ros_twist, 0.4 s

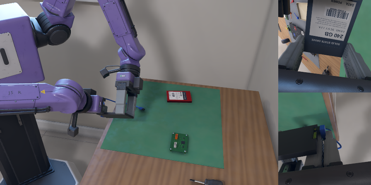R 344 283 98, -33 60 -73, -74 -64 -19, 7. L 422 329 120, 59 -49 -64, -29 60 -74, 69. Camera 989 17 669, -68 44 -59, 54 84 0

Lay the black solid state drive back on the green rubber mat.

right_twist: {linear: {x: 0.011, y: 0.007, z: -0.002}, angular: {x: 0.12, y: -0.15, z: 0.01}}
right_gripper: {position: 0.000}
left_twist: {linear: {x: 0.000, y: 0.000, z: 0.000}, angular: {x: 0.00, y: 0.00, z: 0.00}}
left_gripper: {position: 0.059}
